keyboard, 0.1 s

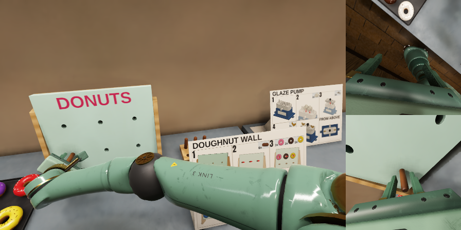R -385 490 394, -34 47 82, 72 68 -9, 34. L -416 307 -23, 0 100 0, 83 0 56, 110. Base. Head -34 36. Camera 627, 0 59 81, 100 0 0

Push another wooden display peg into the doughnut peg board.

R> d2 r2 s6
